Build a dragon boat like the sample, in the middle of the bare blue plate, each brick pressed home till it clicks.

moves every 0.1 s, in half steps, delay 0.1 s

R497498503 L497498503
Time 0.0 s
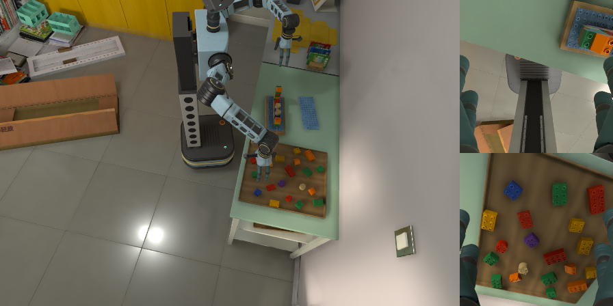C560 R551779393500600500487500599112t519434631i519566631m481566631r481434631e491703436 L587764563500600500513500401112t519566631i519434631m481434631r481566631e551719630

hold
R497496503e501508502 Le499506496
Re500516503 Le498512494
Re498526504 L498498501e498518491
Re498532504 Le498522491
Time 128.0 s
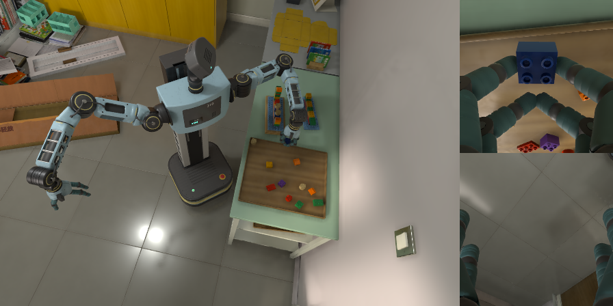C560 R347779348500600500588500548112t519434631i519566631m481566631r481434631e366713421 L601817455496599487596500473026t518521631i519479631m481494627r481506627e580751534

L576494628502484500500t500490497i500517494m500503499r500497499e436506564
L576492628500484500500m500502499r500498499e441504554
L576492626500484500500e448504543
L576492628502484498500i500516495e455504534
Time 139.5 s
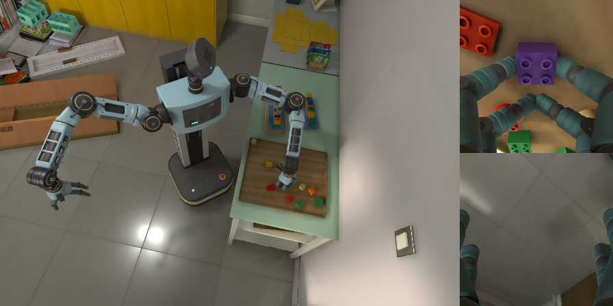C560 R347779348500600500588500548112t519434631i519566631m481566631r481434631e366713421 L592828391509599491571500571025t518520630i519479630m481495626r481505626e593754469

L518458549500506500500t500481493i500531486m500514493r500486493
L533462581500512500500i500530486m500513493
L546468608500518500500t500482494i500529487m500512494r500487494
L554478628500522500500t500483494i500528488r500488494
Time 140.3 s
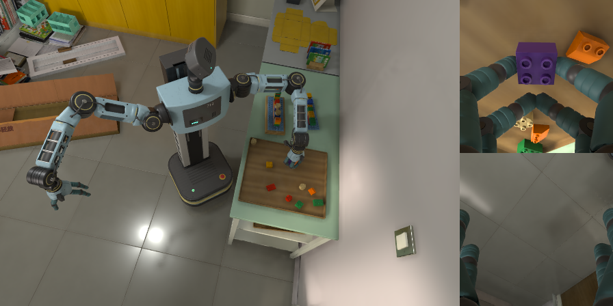C560 R347779348500600500588500548112t519434631i519566631m481566631r481434631e366713421 L606819423507599489583500556025t518521630i519479631m481494626r481506627e595750504

L559490641502526500500t500486496i500524491m500508496
L559490643502526500500i500523491
L557488641500526502500r500493496e443498606
L557488641502524500500m500507497r500493497e440504594
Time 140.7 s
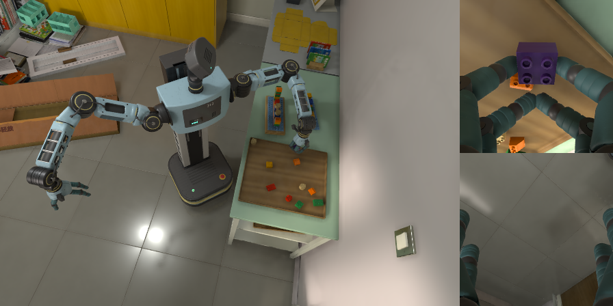C560 R347779348500600500588500548112t519434631i519566631m481566631r481434631e366713421 L615818446506599488590500543025t518521631i519479631m481494627r481506627e587750523

L557488641502524500500t500487496i500521492m500506497r500494497
L557488641502524500500r500495497
L557490641502526500500i500520493m500505498r500495498
L557490639500526500500
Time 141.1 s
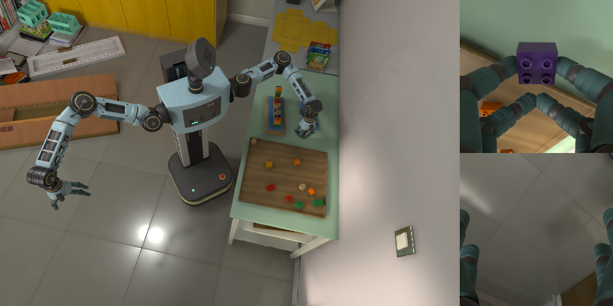C560 R347779348500600500588500548112t519434631i519566631m481566631r481434631e367713421 L624816468504599488595500530026t518521631i519479631m481494627r481506627e578750536

L557490639500526500500t500488497r500495498e457504540
L557488639500524500500i500520493e463506533
L557490637502524500500e470506525
L554492634502524498500t500489496i500518493m500503498r500497498e481504516
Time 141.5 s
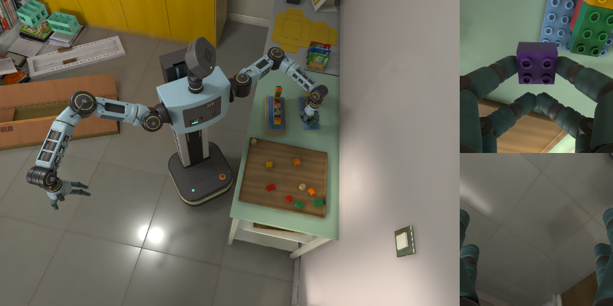C560 R347779348500600500588500548112t519434631i519566631m481566631r481434631e366713421 L634814491501599487599501516026t518521631i519479631m481494627r481506627e571751542

L552494626502524498500t500489497i500517494m500502499r500498499e489502509
L546498608502520498500t500490497i500516494e496506502
L538502587502514498500i500517494e504502498
L525512556e508500495
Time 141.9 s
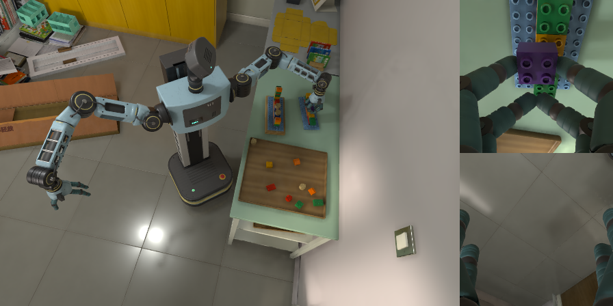C560 R347779348500600500588500548112t519434631i519566631m481566631r481434631e366713421 L641813510501599487600500505026t518521631i519479631m481493627r481507627e570751543

L513518533502504500500e506504495
L505518514e502500498
L502514504e502502498
hold
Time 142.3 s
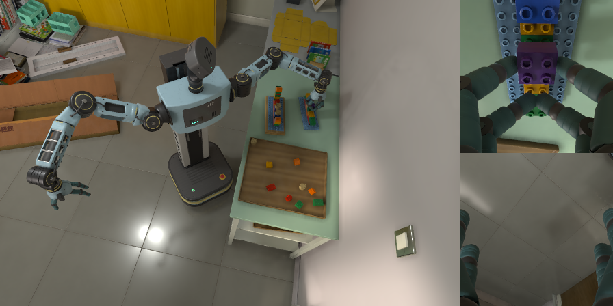C560 R347779348500600500588500548112t519434631i519566631m481566631r481434631e366713421 L643816514500599488600500503026t518521631i519479631m481493627r481507627e571752543

hold
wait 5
L498500498
hold
hold
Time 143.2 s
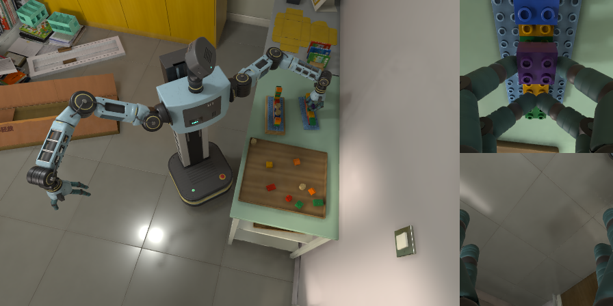C560 R347779348500600500588500548112t519434631i519566631m481566631r481434631e366713421 L643817513500599488600500503026t518521631i519479631m481493627r481507627e571752543

hold
L500502502
L498504502500498500500
L498506502
L498508502
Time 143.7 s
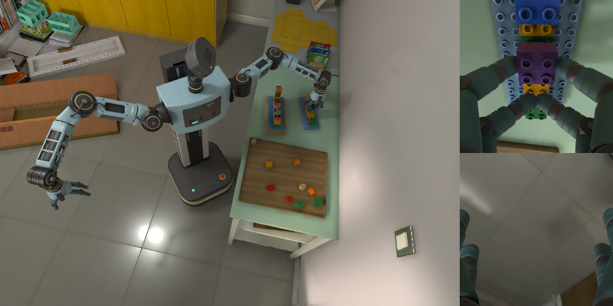C560 R347779348500600500588500548112t519434631i519566631m481566631r481434631e366713421 L643817514500599488600500503026t518521631i519479631m481493627r481507627e571752543

L500508500
L500510500
L500510500
L500510500
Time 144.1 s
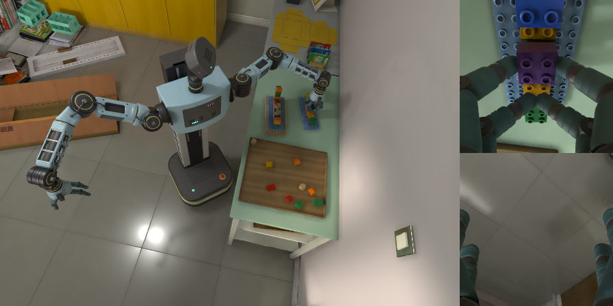C560 R347779348500600500588500548112t519434631i519566631m481566631r481434631e366713421 L643819514500599488600500504026t518521631i519479631m481493627r481507627e571752543

hold
hold
hold
hold
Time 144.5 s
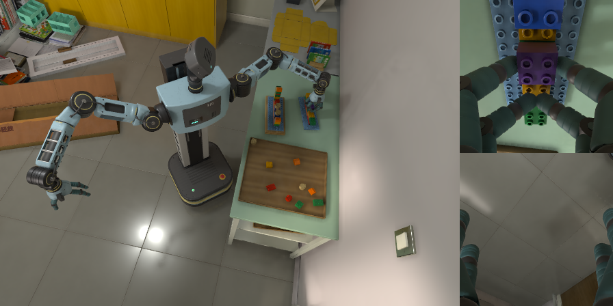C560 R347779348500600500588500548112t519434631i519566631m481566631r481434631e366713421 L643819514501599488600500504026t518521631i519479631m481493627r481507627e571752543

L500510500t500483494i500527488m500512494r500488494
L500516500t500474488i500538478m500523485r500477485
L500522502t500473487i500540476m500524483r500476483
L500522502
L500520502m500523484r500477484
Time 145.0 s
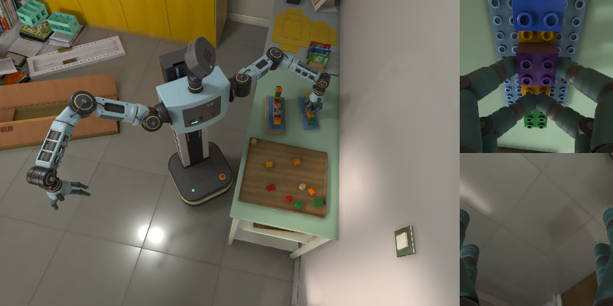C560 R346779348500600500588500548112t519434631i519566631m481566631r481434631e366713421 L643820514501599488600500504024t518521630i519480630m481495626r481505626e571752542

hold
Li500538478
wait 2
L500510502t500486495i500521492m500512493r500488493
L500502500t500501500i500501500m500501500r500501500
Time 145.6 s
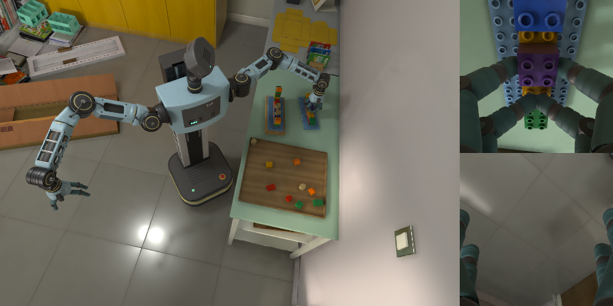C560 R346779348500600500588500548112t519434631i519566631m481566631r481434631e366713421 L643820514501599489600499504025t518522630i519481630m481495626r481505626e571752542

L500498500t500502500i500498500m500498500r500502500
Lt500503500i500496500m500496500r500504500
L500496500t500508500i500491500m500484502r500515502
L500494500t500509500i500490500m500482503r500517503
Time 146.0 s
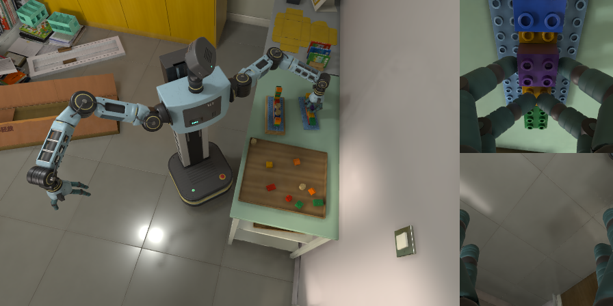C560 R347779348500600500588500548112t519434631i519566631m481566631r481434631e366713421 L643820514500599488600500504034t518526630i519476630m481489627r481511627e571752543

L498482500t500504501i500494501m500483503r500516503
L498470498t500499501i500498501m500489502r500511502
L495456490e494500505
L492448475500502500500m500496501r500504501
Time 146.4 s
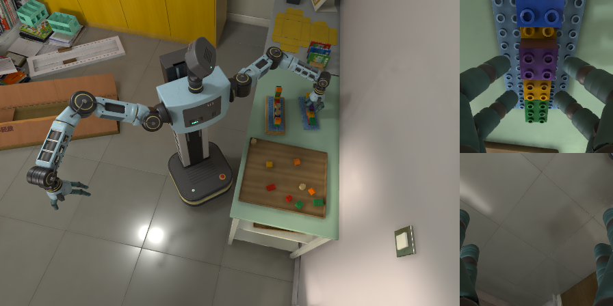C560 R347779348500600500588500548112t519434631i519566631m481566631r481434631e366713421 L642815513501599488600500504043t518529631i519470631m481472630r481528630e570751543

L483454445500504500500
L472466414500506500500
L464482387500508500500
L458494371500508500500
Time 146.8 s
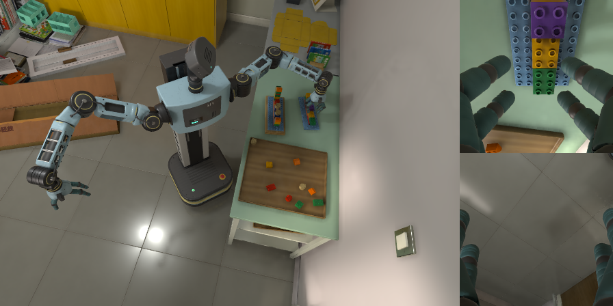C560 R347779348500600500588500548112t519434631i519566631m481566631r481434631e366713421 L639810502501599488600499501042t518529631i519470631m481471631r481529631e571750543

L456502365500508502500e530502473
L453506364498510502500
L453508364498510502500
L453510364498510500500
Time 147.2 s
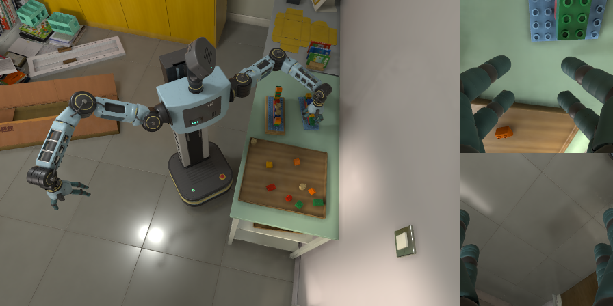C560 R347779348500600500588500548112t519434631i519566631m481566631r481434631e366713421 L632811480500599488600500496042t518529631i519470631m481471631r481529631e576750538

L454510366498508500500
L453510364498508500500
L453510364498510500500
L455510363498510500500
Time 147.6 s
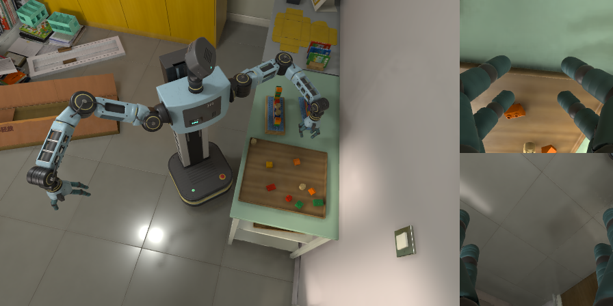C560 R347779348500600500588500548112t519434631i519566631m481566631r481434631e367713421 L624813455499599488600500490042t518529631i519470631m481471631r481529631e584749528

L455510363498510500500
L456508365498508500500
L454508366498508500500
L454508366498508500500
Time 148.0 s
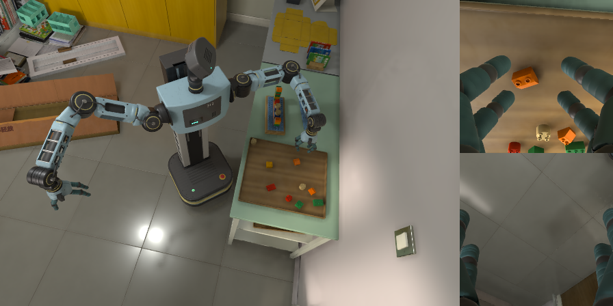C560 R347779348500600500588500548112t519434631i519566631m481566631r481434631e367713421 L617814435498599488599500486042t518529631i519470631m481471631r481529631e592750513

L454508366498510500500e530498385
L454508366498510500500e521498380
L456508365498510500500e513494374
L456508365500510498500e502498369
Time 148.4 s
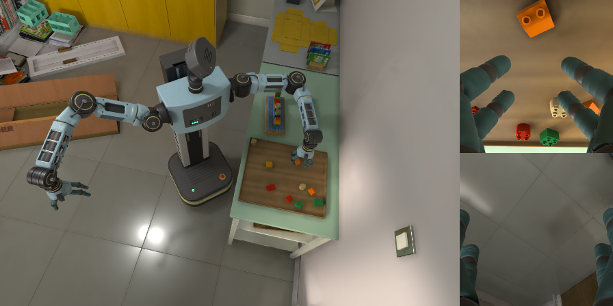C560 R347779348500600500588500548112t519434631i519566631m481566631r481434631e366713421 L609816410497599489598501480042t518529631i519470631m481471631r481529631e596750493

L456508365498508498500e492504368
L454508366498508498500
L456508369498508500500
L459508377498508500500
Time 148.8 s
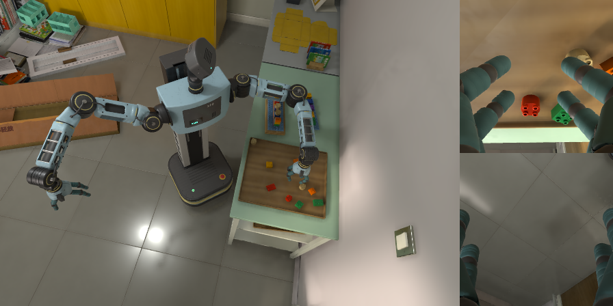C560 R347779348500600500588500548112t519434631i519566631m481566631r481434631e367713421 L603817390497599489597500476042t518529631i519470631m481471631r481529631e594750472

L464506395498508500500
L470506412
L480504438
L488502457
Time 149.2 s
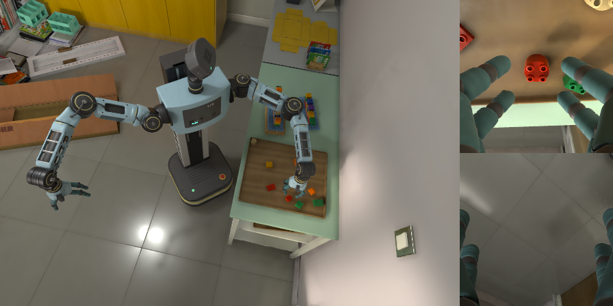C560 R347779348500600500588500548112t519434631i519566631m481566631r481434631e367713421 L597818374496599489596501472042t518529631i519470631m481471631r481529631e587752456

L494500478
hold
hold
hold
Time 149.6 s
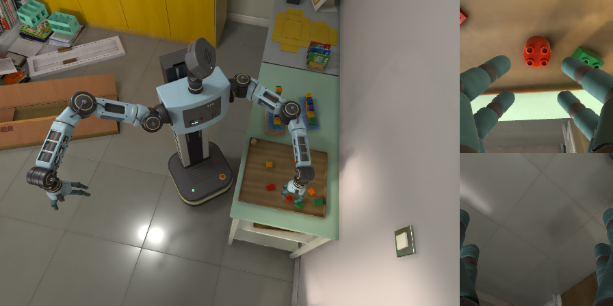C560 R347779348500600500588500548112t519434631i519566631m481566631r481434631e366713421 L596819371496599488596500473042t518529631i519470631m481471631r481529631e586753453

hold
hold
L502498504
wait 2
L500506498
L499516492
L497530488
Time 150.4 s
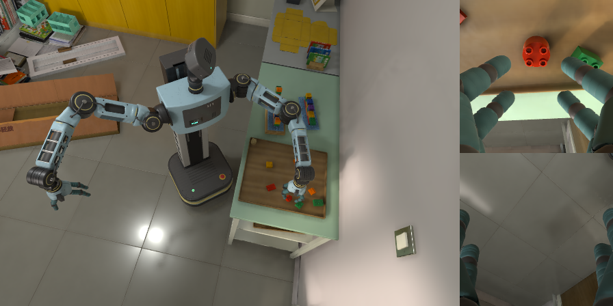C560 R347779348500600500588500548112t519434631i519566631m481566631r481434631e366713421 L596819371496599488596500473042t518529631i519470631m481471631r481529631e585753452

L497542486
L497548490
L500546496t501494500i500506500m500506500r500494500
L500538500t501497500i500504500m500504500r500496500
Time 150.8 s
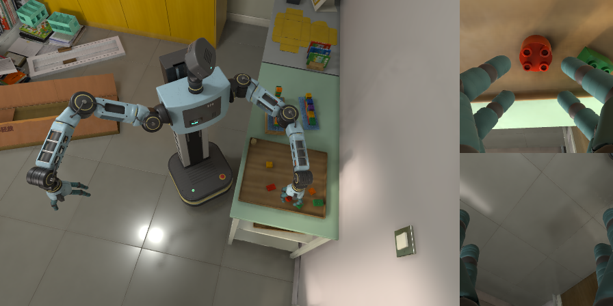C560 R347779348500600500588500548112t519434631i519566631m481566631r481434631e366713421 L596827369496599488596500473040t518528631i519471631m481472631r481528631e583757449

L500526502t500489497i500517495m500517495r500483495
L500516502t500495500i500505500m500505500r500495500
Li500504501m500503501r500497501
Lt500500501i500501501m500498502r500502502
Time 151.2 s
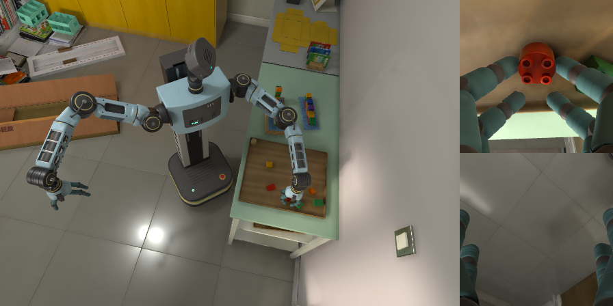C560 R346779348500600500588500548112t519434631i519566631m481566631r481434631e366713421 L596830369497599488596500472029t519522631i519477631m481481630r481519630e582758448

Lt500490497i500518494m500515495r500485495
Lt500480491i500532484m500530485r500470485
L500498504t500476489i500536480m500532481r500468481
L500486504t500479491i500533483m500518489r500482489
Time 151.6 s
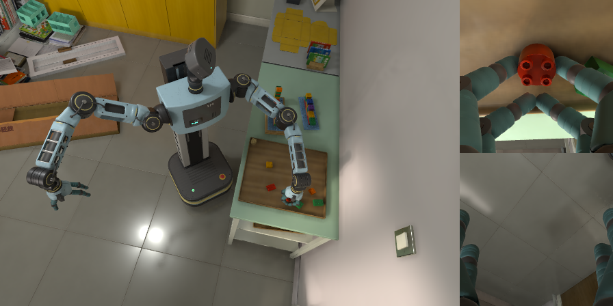C560 R347779348500600500588500548112t519434631i519566631m481566631r481434631e367713421 L596830369497599488596500472025t519521630i519479631m481495625r481505625e582758448

L503472508t500479492i500533484m500516492r500484492
L508460523t500480493i500531485m500515493r500485493
L516456547500498500500t500481493i500530486m500514493r500486493
L527462580500496500500t500482493i500529487m500513493r500487493
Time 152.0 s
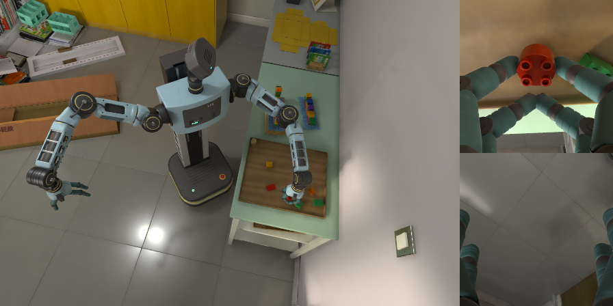C560 R346779348500600500588500548112t519434631i519566631m481566631r481434631e366713421 L597825371497599488596500473025t519521630i519479631m481494626r481505626e585756452

L538468607500494500500t500483494i500527488m500511494r500489494
L544478627500492500500t500484495i500525490m500510495r500490495
L549482636500490500500t500485495m500509496r500491496
L549486640500490502500i500524490m500508496r500492496
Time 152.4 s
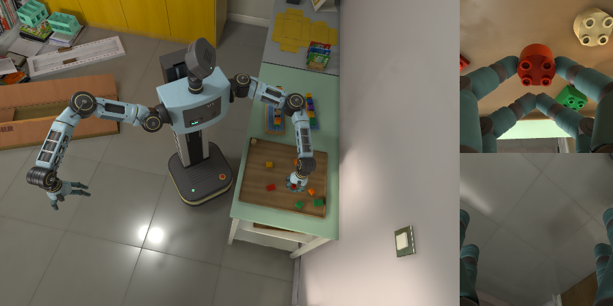C560 R347779348500600500588500548112t519434631i519566631m481566631r481434631e366713421 L604820392498599487597499478025t519521630i519479631m481494627r481506627e594752471

L549488642502490502500t500486495i500523491m500507496r500493496
L551490642502492502500t500486496i500522492m500507497r500493497
L551490642502492502500t500487496m500506497r500494497
L551490642502490502500
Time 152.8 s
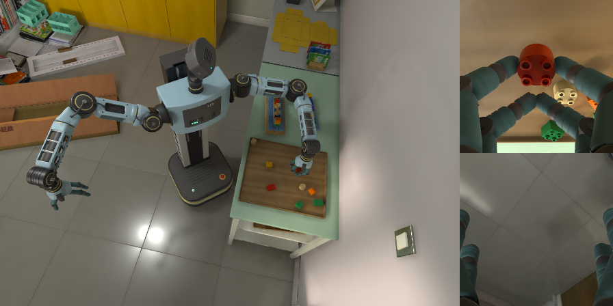C560 R347779348500600500588500548112t519434631i519566631m481566631r481434631e366713421 L612819412498599487598499482025t519521630i519479631m481494627r481506627e596751492

L549490642500490500500i500521492
L549490642500490500500m500505497r500495497
L549490642502490500500t500488497i500520493m500505498r500495498
L549490642502490502500
